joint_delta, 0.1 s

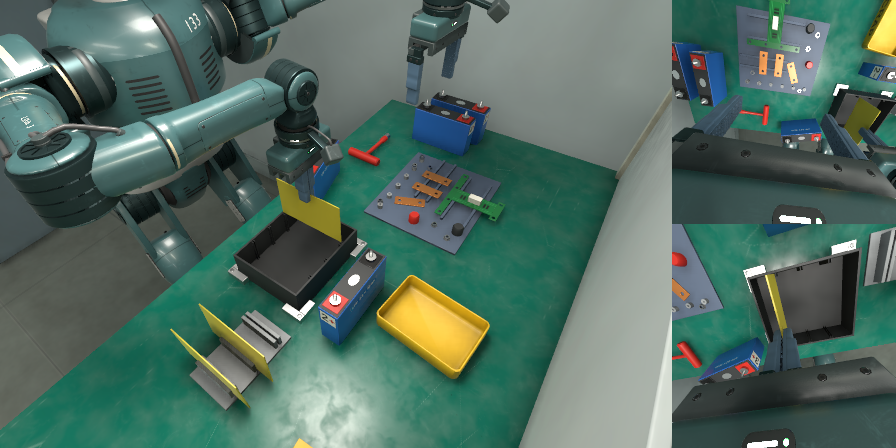R joints 96 11 -92 97 -84 89 -99, 399 30 951, 1 0 -100, 8 -100 0, 1. L joints 112 51 -92 89 -76 105 -141, 480 291 1080, -1 -1 -100, 0 -100 1, 110. Torso joints 355. Base. Camera 791 -312 1425, -47 49 -73, 76 65 -4

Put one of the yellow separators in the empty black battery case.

R498500498500498498505499
